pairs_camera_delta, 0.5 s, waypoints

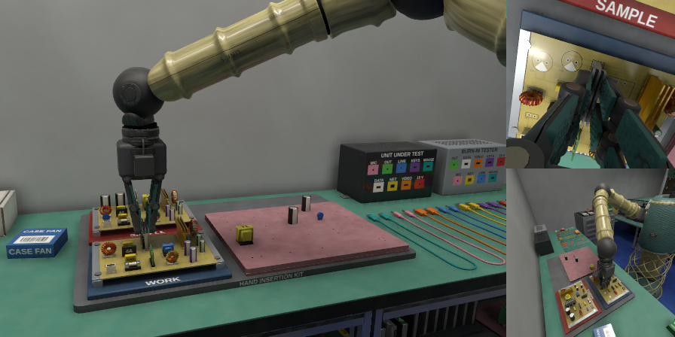R -201 95 760, -3 97 23, 94 -5 35, 11. Camera 359, 3 -97 -23

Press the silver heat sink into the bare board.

position x=+0 y=+0 z=+1 rotation rx=-0.2 ry=+0.0 rz=-0.2 grip=+15
